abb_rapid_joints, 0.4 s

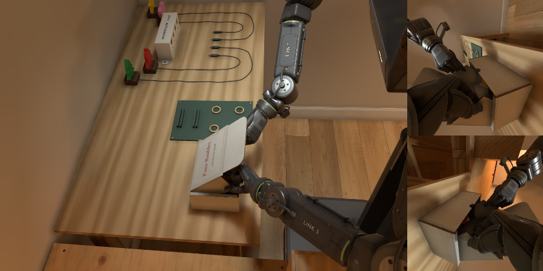R joints 39 34 -102 99 -42 -37 32, 423 -15 115, 82 -1 -58, 2 100 0, 0, tips 13 35 104, 14 46 105, 5 38 53, -9 36 47, -18 35 43. L joints 3 46 -52 101 -7 -5 -27, 425 138 115, 82 -1 -57, 1 100 0, 0, tips 13 -34 104, 14 -45 105, 5 -38 53, -9 -35 47, -18 -35 43. Torso joints 932. Base. Camera 344 646 983, 15 -61 -78, -99 -12 -10
T_ROB_R: MoveAbsJ [39.3,33.7,-101.8,98.6,-42.5,-36.8,31.7], vmax, fine, tool0;
T_ROB_R: g_MoveTo 0.0;
T_ROB_R: Set_thumb [12.9,35.1,104.4];
T_ROB_R: Set_index [13.6,45.8,105.2];
T_ROB_R: Set_middle [5.4,37.7,52.8];
T_ROB_R: Set_ring [-8.5,35.7,47.3];
T_ROB_R: Set_little [-18.1,34.7,42.9];
T_ROB_L: MoveAbsJ [3.0,45.9,-51.9,100.8,-7.4,-5.3,-26.7], vmax, fine, tool0;
T_ROB_L: g_MoveTo 0.0;
T_ROB_L: Set_thumb [12.8,-34.1,104.5];
T_ROB_L: Set_index [13.9,-44.9,105.3];
T_ROB_L: Set_middle [5.4,-37.8,53.2];
T_ROB_L: Set_ring [-8.5,-35.3,47.2];
T_ROB_L: Set_little [-18.2,-35.1,42.5];
Set_torso [932.3];
Set_base [0.0,0.0,0.0];

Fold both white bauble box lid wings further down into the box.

T_ROB_R: MoveAbsJ [39.2,34.6,-101.6,99.1,-42.9,-36.4,32.0], vmax, fine, tool0;
T_ROB_R: Set_thumb [12.6,47.1,99.7];
T_ROB_R: Set_index [15.3,34.1,100.6];
T_ROB_R: Set_middle [5.4,37.8,52.7];
T_ROB_R: Set_ring [-8.8,35.2,46.9];
T_ROB_R: Set_little [-17.5,34.0,43.3];
T_ROB_L: MoveAbsJ [3.2,45.5,-52.1,100.9,-7.4,-5.8,-26.8], vmax, fine, tool0;
T_ROB_L: Set_thumb [13.5,-46.3,99.9];
T_ROB_L: Set_index [15.7,-34.0,100.2];
T_ROB_L: Set_middle [5.4,-37.8,53.1];
T_ROB_L: Set_ring [-8.9,-34.6,48.0];
T_ROB_L: Set_little [-17.9,-35.1,42.4];
Set_base [0.2,0.1,0.0];
